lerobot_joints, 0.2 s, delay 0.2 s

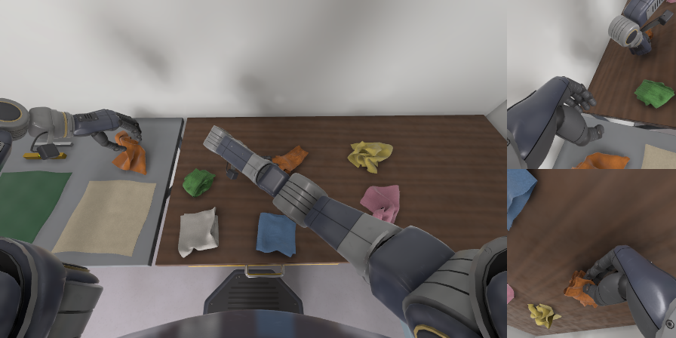R joints -30 54 -29 25 -9 -101 -54, 510 -74 847, 12 -97 -20, -2 20 -98, 0, tips 15 40 124, 22 55 127, 5 55 126, -13 47 122, -28 49 109. L joints 81 71 -81 79 113 -67 -63, 496 365 1000, 15 -19 -97, -61 76 -24, 36, tips 15 -21 124, 21 -72 125, 4 -72 125, -12 -72 122, -28 -74 109. Torso joints 623. Base. Head 0 57. Camera 103 3 1471, 54 0 -84, 0 -100 0
{"right_j1.pos": -30.2, "right_j2.pos": 54.3, "right_j3.pos": -29.3, "right_j4.pos": 24.7, "right_j5.pos": -9.1, "right_j6.pos": -100.9, "right_j7.pos": -54.0, "right_grip.pos": 0, "right_thumb_x.pos": 15.4, "right_thumb_y.pos": 39.7, "right_thumb_z.pos": 123.7, "right_index_x.pos": 21.7, "right_index_y.pos": 55.0, "right_index_z.pos": 126.6, "right_middle_x.pos": 4.8, "right_middle_y.pos": 54.9, "right_middle_z.pos": 125.9, "right_ring_x.pos": -13.0, "right_ring_y.pos": 47.1, "right_ring_z.pos": 122.0, "right_little_x.pos": -28.0, "right_little_y.pos": 48.9, "right_little_z.pos": 109.5, "left_j1.pos": 80.9, "left_j2.pos": 71.1, "left_j3.pos": -80.8, "left_j4.pos": 79.1, "left_j5.pos": 113.3, "left_j6.pos": -67.3, "left_j7.pos": -62.7, "left_grip.pos": 37, "left_thumb_x.pos": 15.0, "left_thumb_y.pos": -21.5, "left_thumb_z.pos": 124.3, "left_index_x.pos": 20.7, "left_index_y.pos": -72.0, "left_index_z.pos": 125.2, "left_middle_x.pos": 4.1, "left_middle_y.pos": -72.4, "left_middle_z.pos": 125.4, "left_ring_x.pos": -12.2, "left_ring_y.pos": -72.4, "left_ring_z.pos": 121.6, "left_little_x.pos": -27.5, "left_little_y.pos": -74.4, "left_little_z.pos": 109.0, "t1.pos": 623.3, "forward.pos": 0.0, "left.pos": 0.0, "turn_left.pos": 0.0, "pan.pos": -0.1, "tilt.pos": 57.4}

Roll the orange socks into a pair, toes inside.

{"right_j1.pos": -29.8, "right_j2.pos": 53.8, "right_j3.pos": -28.0, "right_j4.pos": 27.2, "right_j5.pos": -7.6, "right_j6.pos": -100.7, "right_j7.pos": -54.5, "right_grip.pos": 0, "right_thumb_x.pos": 20.8, "right_thumb_y.pos": 76.4, "right_thumb_z.pos": 101.9, "right_index_x.pos": 18.8, "right_index_y.pos": 29.4, "right_index_z.pos": 114.4, "right_middle_x.pos": 4.8, "right_middle_y.pos": 43.2, "right_middle_z.pos": 119.3, "right_ring_x.pos": -12.9, "right_ring_y.pos": 47.2, "right_ring_z.pos": 121.8, "right_little_x.pos": -27.9, "right_little_y.pos": 48.9, "right_little_z.pos": 109.4, "left_j1.pos": 81.0, "left_j2.pos": 71.1, "left_j3.pos": -80.8, "left_j4.pos": 79.1, "left_j5.pos": 113.3, "left_j6.pos": -67.3, "left_j7.pos": -62.7, "left_grip.pos": 37, "left_thumb_x.pos": 15.1, "left_thumb_y.pos": -21.4, "left_thumb_z.pos": 124.3, "left_index_x.pos": 21.4, "left_index_y.pos": -71.2, "left_index_z.pos": 124.5, "left_middle_x.pos": 4.0, "left_middle_y.pos": -71.7, "left_middle_z.pos": 124.8, "left_ring_x.pos": -12.3, "left_ring_y.pos": -72.8, "left_ring_z.pos": 121.6, "left_little_x.pos": -27.5, "left_little_y.pos": -74.2, "left_little_z.pos": 108.9, "t1.pos": 623.3, "forward.pos": 0.0, "left.pos": 0.0, "turn_left.pos": 0.0, "pan.pos": -0.1, "tilt.pos": 57.4}
